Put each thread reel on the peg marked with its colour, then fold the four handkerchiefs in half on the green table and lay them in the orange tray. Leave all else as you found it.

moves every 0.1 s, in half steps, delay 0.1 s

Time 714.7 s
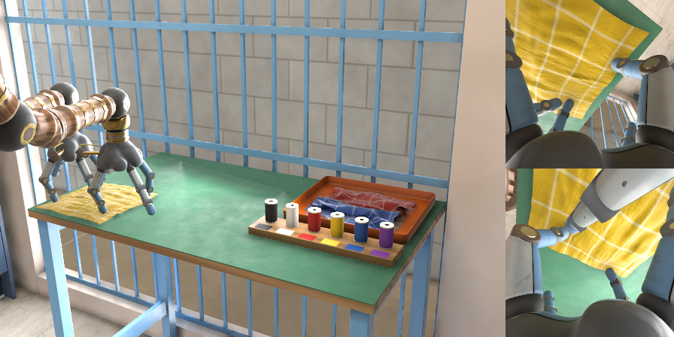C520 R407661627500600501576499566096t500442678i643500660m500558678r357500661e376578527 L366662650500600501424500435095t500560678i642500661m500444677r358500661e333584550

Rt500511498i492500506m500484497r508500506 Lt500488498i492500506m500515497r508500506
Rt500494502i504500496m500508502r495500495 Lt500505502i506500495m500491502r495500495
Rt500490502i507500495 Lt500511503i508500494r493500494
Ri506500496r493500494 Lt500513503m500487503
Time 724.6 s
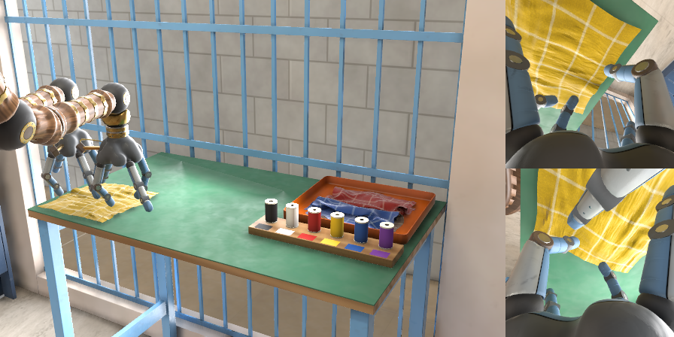C520 R407658628500600500578500562062t500460678i641500662m500541678r359500662e376577528 L366659652500600500423500436077t500548679i643500661m500452679r356500659e333583552

R500496500t500501500i505500495m500498500r495500495 L498498501t500494500m500505500
R499498498500502500500t500503499i504500497m500494498r496500496 L498498501t500496499m500505499r499500499
R501496498t500497502i503500497m500503502r494500495 L501498502500502500500t500499500m500501500r498500498
R501496498500502500500t500501500i501500499m500499500 L501496502t500496500m500504500
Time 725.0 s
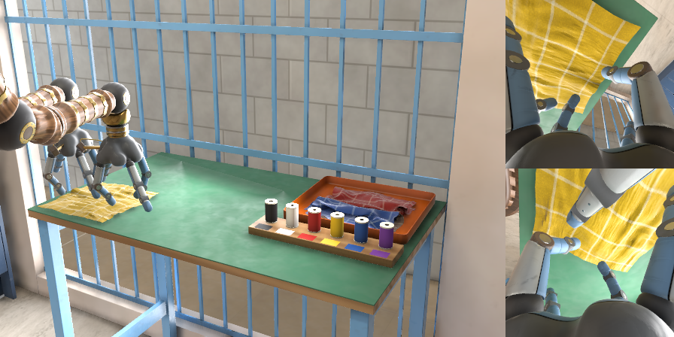C520 R407658628500600500579500561053t500463678i645500658m500536677r360500663e376577528 L366659653500600500422500437065t500543679i643500661m500457679r356500659e333583553

Rt500507498i495500504m500490497r498500498 L500500500t500492497i502500498m500511496r499500499
R499498498t500501500i501500500m500500501r497500497 L499504498t500499500i503500497m500500501r498500498
Rt500498501 L499506498t500499500m500502500
L499508498t500492498i501500499m500512496r500500499
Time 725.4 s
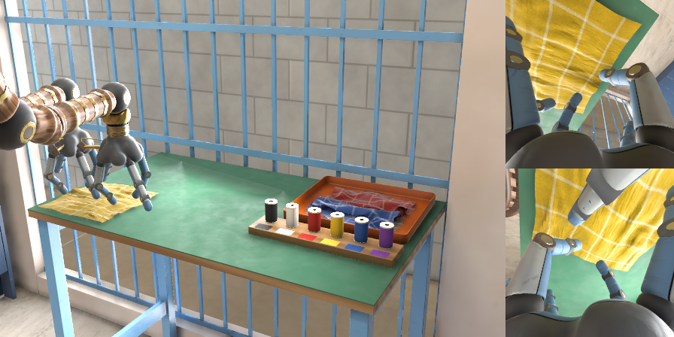C520 R407658628500600500580500560051t500464678i645500659m500535678r355500658e376577528 L366660653500600500422500437058t500539678i642500661m500461678r357500660e333583554

Rt500498501 L501506498t500500501i504500496m500500501r497500497
L501504496r495500496
Lt500505502i505500496r497500497
L499500496i503500497r496500496
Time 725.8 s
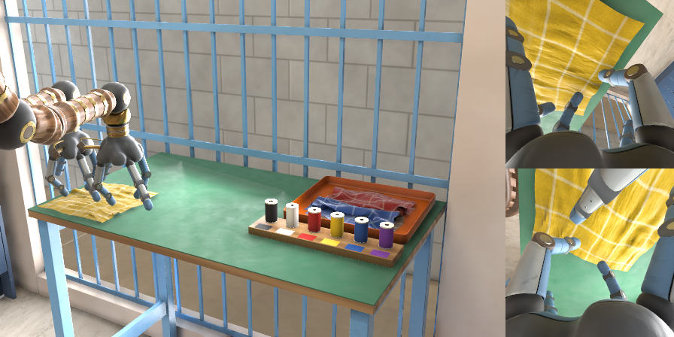C520 R407658628500600500580500560055t500462679i645500658m500537679r354500657e376577528 L366661653500600500422500437055t500538679i641500662m500463679r356500660e333583554

L499500498i505500496m500499500
hold
Li502500498
hold
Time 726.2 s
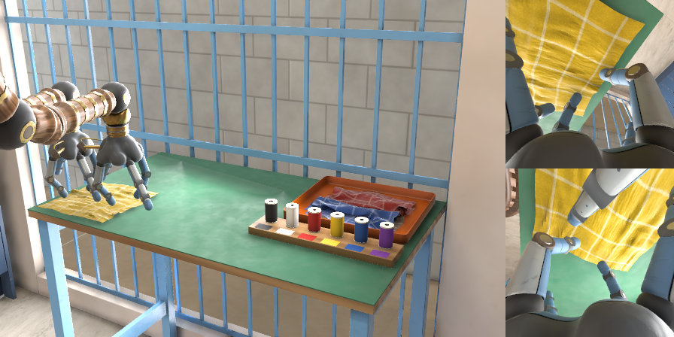C520 R407658628500600500580500560055t500462679i645500658m500537679r354500657e376577528 L366661653500600500422500437057t500539679i646500657m500462679r354500657e333583554

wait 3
R501500498
hold
hold
Lt500499500m500501500
Lt500497499i499500501m500505498r501500501
R499498496 Lt500493497i494500505m500511496r506500505
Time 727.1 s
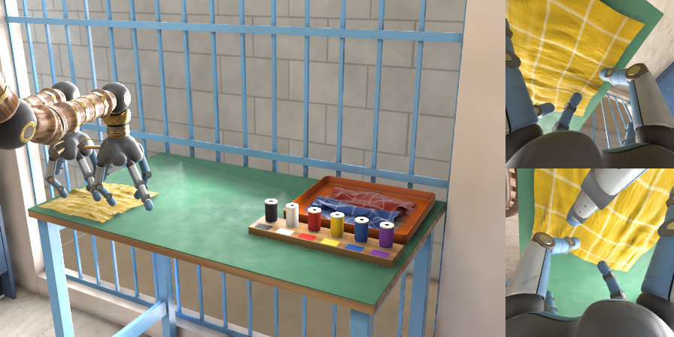C520 R408658628500600500580500560055t500462679i646500658m500537679r354500657e376577528 L366661653500600500422500437056t500538679i646500657m500462679r354500657e333583554

Lt500490496i492500506m500515494r508500506
Lt500492497i492500506r508500506
Lt500503503i505500496m500494504r495500496
Lt500502501i505500496m500498502r495500496
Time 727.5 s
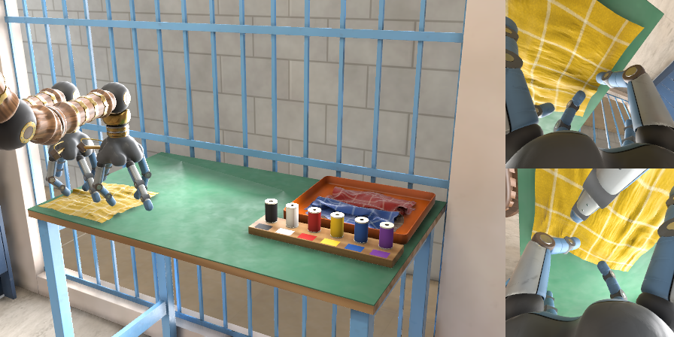C520 R407658628500600500580500560055t500462679i646500658m500537679r354500657e376577528 L366661653500600500422500437035t500530676i639500663m500475675r361500663e333583554

Lt500493497i498500502m500510496r502500502
Lt500485493i492500506m500521489r508500506
Lt500506503i499500501m500493504r501500501
Lt500510505i507500494m500487507r493500494
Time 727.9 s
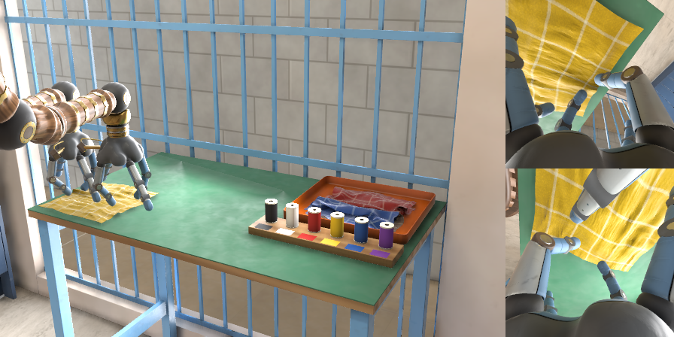C520 R407658628500600500580500560055t500462679i646500658m500537679r354500657e376577528 L366661653500600500422500437016t500521673i638500664m500485670r362500664e333583554

Lt500503502i505500497m500496503r495500497
Lt500499501i505500496m500496502r495500496
Lt500497499i501500499m500504498r499500499
Lt500490496i496500503m500515493r504500503
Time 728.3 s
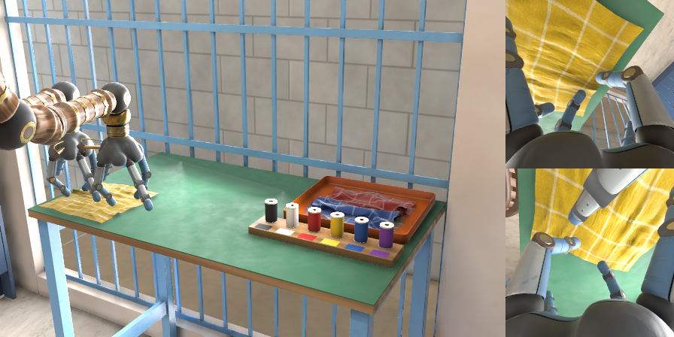C520 R407658628500600500580500560055t500462679i646500658m500537679r354500657e376577528 L366661653500600500422500437035t500529677i645500659m500474677r356500659e333583554

Lt500483491i492500506m500525486r508500506
Lt500487494i492500506m500519490r508500506
Lt500509506i500500501m500483509r501500501
Li508500494r492500494
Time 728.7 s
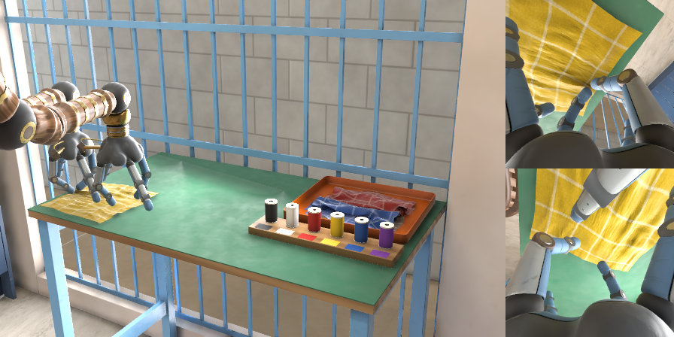C520 R407658628500600500580500560055t500462679i646500658m500537679r354500657e376577528 L366661653500600500422500437006t500517673i638500664m500492669r363500664e333583554

Lm500478511
Lt500503501m500490504
Lt500500499m500494502
hold
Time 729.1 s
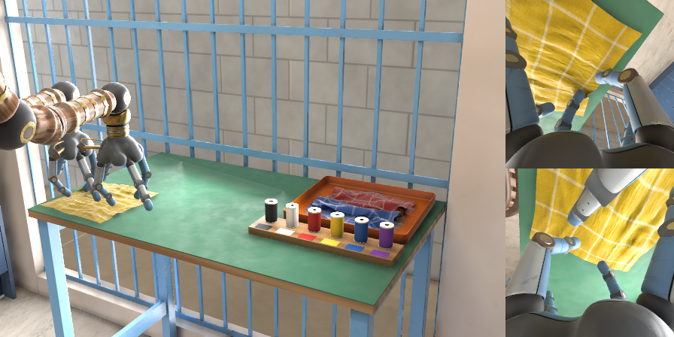C520 R407658628500600500580500560055t500462679i646500658m500537679r354500657e376577528 L366661653500600500422500437035t500527679i645500658m501472679r354500658e333583554

L499498498m499496501
Lt500502501
hold
Lm499499501
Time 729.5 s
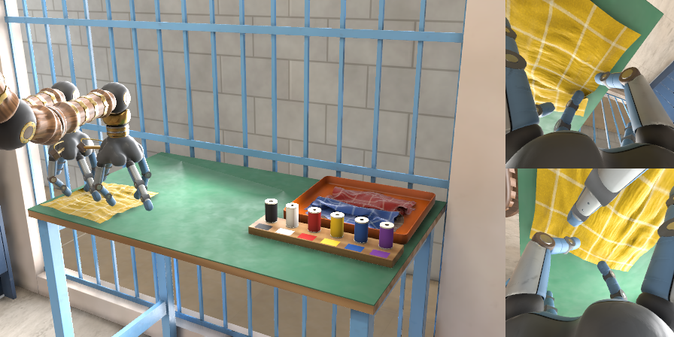C520 R407658628500600500580500560055t500462679i646500658m500537679r354500657e376577528 L366661653500600500422500437039t500528678i645500658m500469679r354500658e333583554

hold
hold
L499490498t500501500m499499500
L499482498
L501478496m500500499
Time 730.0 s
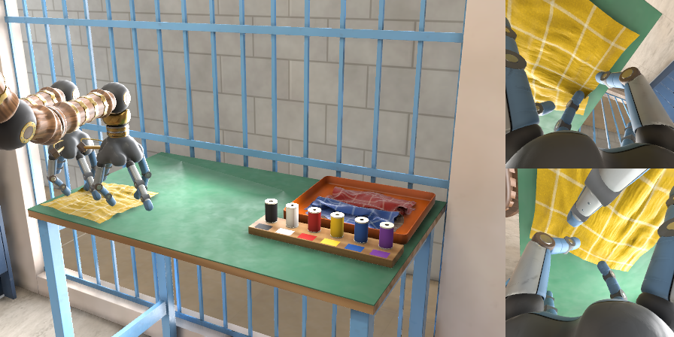C520 R407658628500600500580500560055t500462679i646500658m500537679r354500657e376577528 L366659653500600500422500437041t500529679i645500658m499469680r354500658e333583554

L501480498t500503500m501499499
L502488499m501498499
L502496501500498500500t500503500
L505498503t500504500m500496500
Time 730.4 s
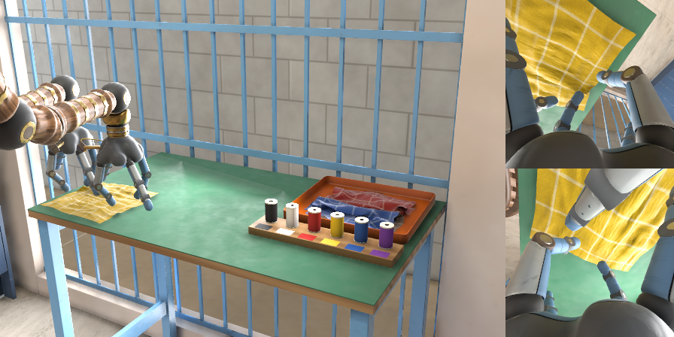C520 R407658628500600500580500560055t500462679i646500658m500537679r354500657e376577528 L367657654500600500422500437045t500532679i646500658m500468678r354500658e334582554

L505496505500498500500
L505496503500496500500t500505500m500494500
L505498503t500503500m500497500
L503498503500498500500t500506500m500494500
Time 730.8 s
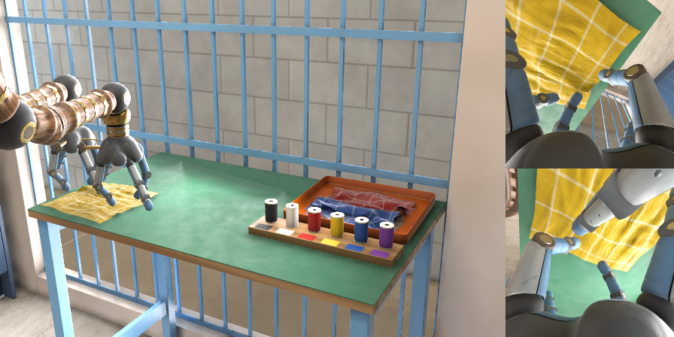C520 R407658628500600500580500560055t500462679i646500658m500537679r354500657e376577528 L368657655500600500424500435055t500538679i646500658m500463678r354500658e335581555

L503498503500498500500t500503500m500497500
L503498503500498500500t500506500m500494500
L505498503500498500500
L504502501
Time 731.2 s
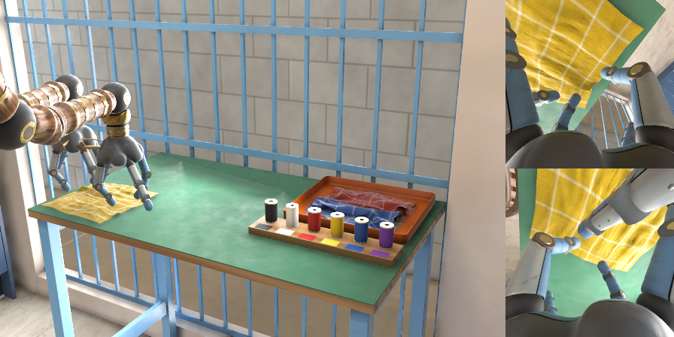C520 R407658628500600500580500560055t500462679i646500658m500537679r354500657e376577528 L369657656500600500425500434068t500544679i646500658m500456678r354500658e335580557

L501506498
L499508496
L499508496
L499508498
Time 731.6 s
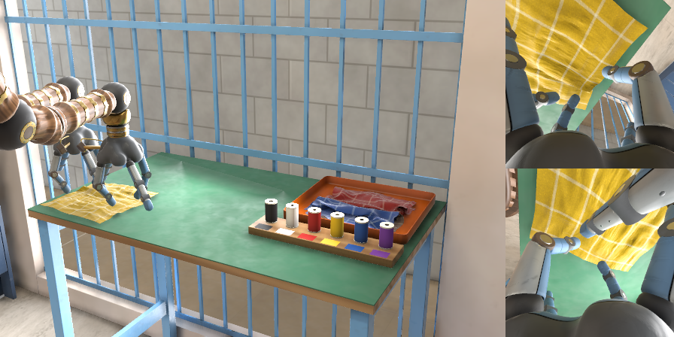C520 R407658628500600500580500560055t500462679i646500658m500537679r354500657e376577528 L369659656500600500425500434069t500545679i646500658m500456679r354500658e335580557

L499508498
L499506498
L499502498
L499502498
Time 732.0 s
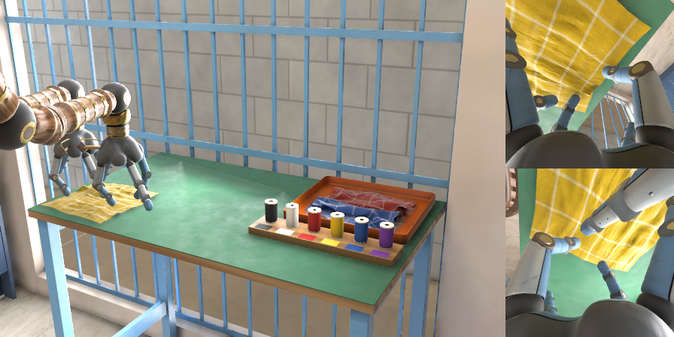C520 R407658628500600500580500560055t500462679i646500658m500537679r354500657e376577528 L369661656500600500425500434069t500545679i646500658m500456679r354500658e335580558

hold
L499500496
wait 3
L501498498t500498500m500502500
Lt500495499i499500501m500508498r501500501
Lt500488496i495500504m500517494r505500504
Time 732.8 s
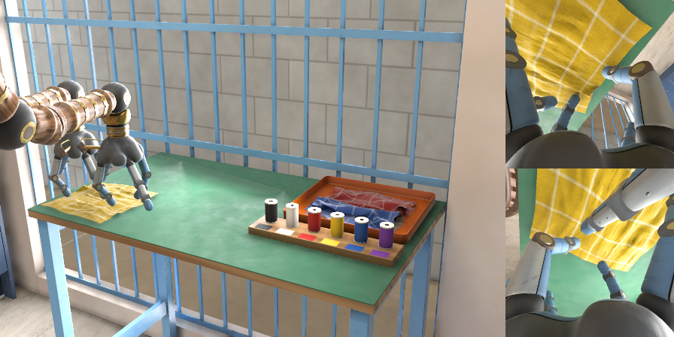C520 R407658628500600500580500560055t500462679i646500658m500537679r354500657e376577528 L369661656500600500425500434067t500544679i645500658m500457678r354500658e335580558

Lt500485495i491500507m500521492r509500507
L499498498t500502502i502500498m500496503r498500498
L500498500
L502498499t500507503m500490505
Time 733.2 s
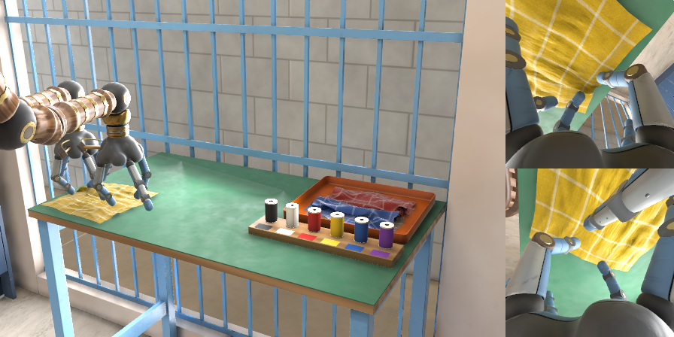C520 R407658628500600500580500560055t500462679i646500658m500537679r354500657e376577528 L369662657500600500425500434053t500537678i643500660m500464678r356500659e335579558

Lt500501501m500497501
L501498498
Lt500498500m500501500
Lt500497499m500505499r501500501
Lt500490496i494500505m500515494r506500505
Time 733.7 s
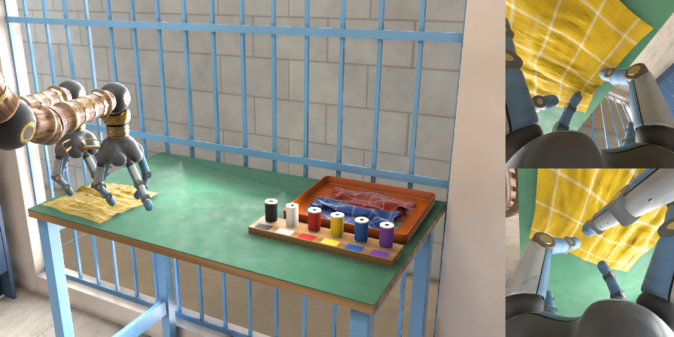C520 R407658628500600500580500560055t500462679i646500658m500537679r354500657e376577528 L369661657500600500425500434054t500537679i645500658m500463678r354500658e335579558

L500498500t500499500i501500500m500500501r500500499
Lt500498500i499500501m500503500r501500500
L501498498t500503502i503500497m500495503r496500497
L501498498t500498500i501500500m500503499r499500500
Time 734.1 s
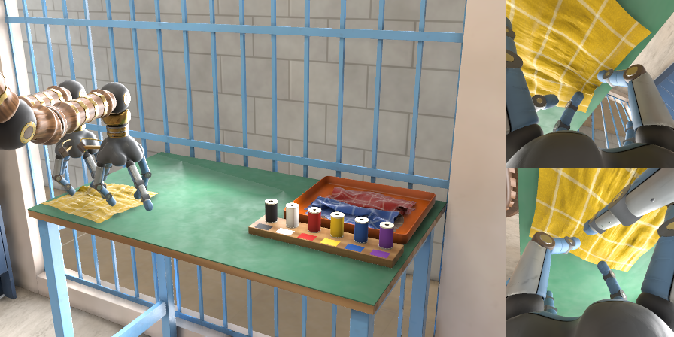C520 R407658628500600500580500560055t500462679i646500658m500537679r354500657e376577528 L370661657500600500425500434046t500534678i644500659m500468678r355500658e335579559

Lt500491496i495500504m500514494r504500504
Lt500501501i501500499m500499501r501500500
Lt500496499i499500501m500506498r501500500
L501498498t500492497i493500505m500511495r506500504
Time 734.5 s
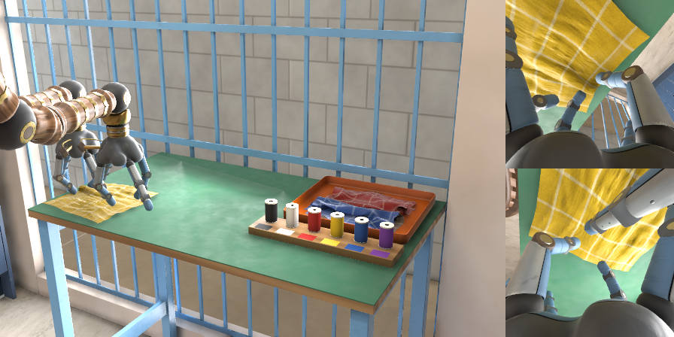C520 R407658628500600500580500560055t500462679i646500658m500537679r354500657e376577528 L370661657500600500425500434038t500531677i644500659m500473676r357500660e335579559

L502498499t500482491i492500506m500524487r508500506
Lt500504503i504500496m500492505r496500497
Lt500506504i507500495m500491506r494500496
Lt500501502i500500501m500498503r501500501
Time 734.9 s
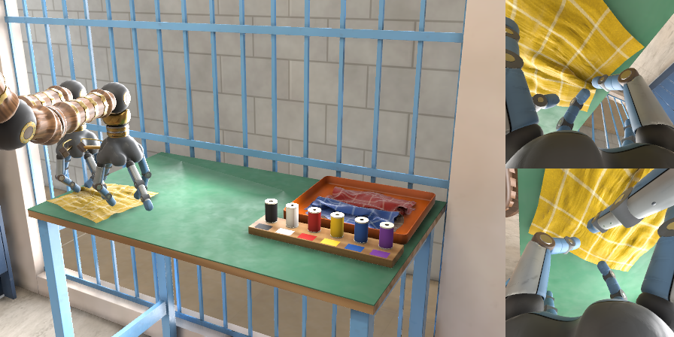C520 R407658628500600500580500560055t500462679i646500658m500537679r354500657e376577528 L370661657500600500425500434028t500526677i643500660m500478676r356500660e335579559

Lt500490496i492500506m500513494r508500506
L501498498t500501502i502500498m500495503r497500497
L502498499t500505504r493500494
hold
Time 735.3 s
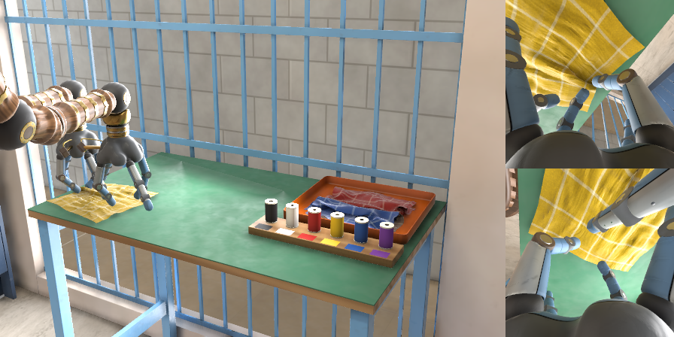C520 R407658628500600500580500560055t500462679i646500658m500537679r354500657e376577528 L370662658500600500425500434026t500524678i643500660m500478677r357500660e335578559

Lm500496502
Lt500499501m500501501
L499498498t500497499i499500501m500506498r501500501
Lt500491496i493500506m500514493r506500505
L502500499t500488494m500518491r508500506
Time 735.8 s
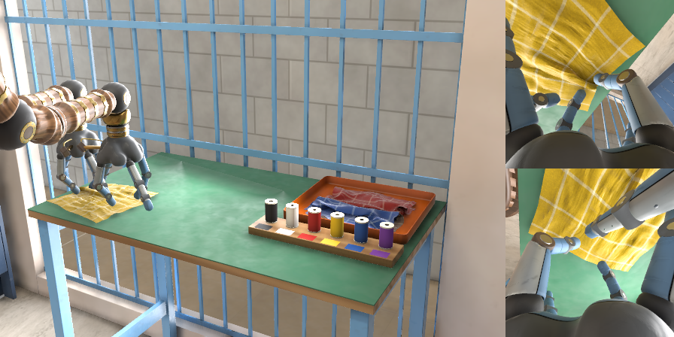C520 R407658628500600500580500560055t500462679i646500658m500537679r354500657e376577528 L370661658500600500425500434025t500523678i645500658m500478678r355500658e336578560

Lt500503502i502500498m500495503r498500498
Lm500489506r495500496
Lt500507504m500490506
Lt500499499i501500500m500502499r499500500
